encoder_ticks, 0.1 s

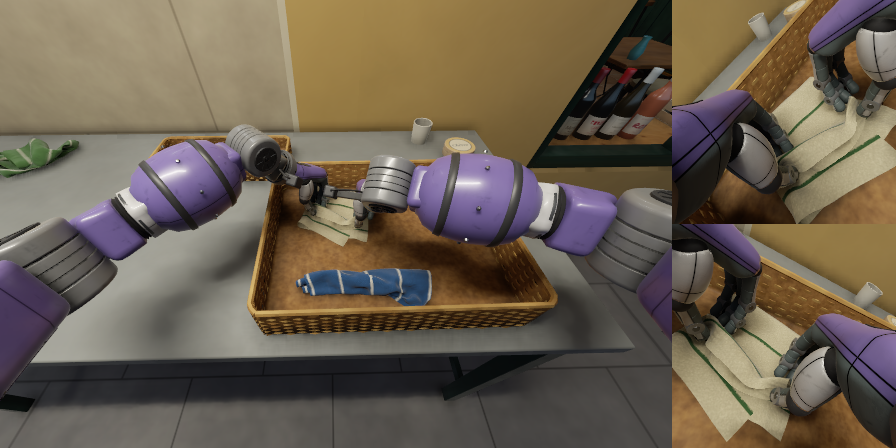R joints 99 32 -87 101 35 -73 86, 574 -51 30, 2 12 -99, 99 -14 0, 13, tips 15 34 124, 21 61 125, 4 63 125, -12 61 121. L joints 89 29 -65 81 63 -57 11, 613 45 31, -7 -10 -99, -81 58 0, 16, tips 15 -32 124, 21 -63 125, 4 -63 125, -12 -62 122. Torso joints 387. Base. Head 0 49. Camera 178 0 463, 66 0 -75, 0 -100 0
3180,2411,1057,3195,2451,1217,3030,13,15,34,124,21,61,125,4,63,125,-12,61,121,3065,2378,1312,2964,2760,1401,2178,16,15,-32,124,21,-63,125,4,-63,125,-12,-62,122,387,0,0,2048,2049,2602

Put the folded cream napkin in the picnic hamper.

3178,2412,1057,3203,2449,1211,3035,23,15,28,125,21,65,125,4,65,125,-12,66,121,3062,2384,1313,2974,2760,1400,2181,22,15,-28,124,21,-65,125,4,-65,125,-12,-66,122,387,0,0,2048,2049,2602
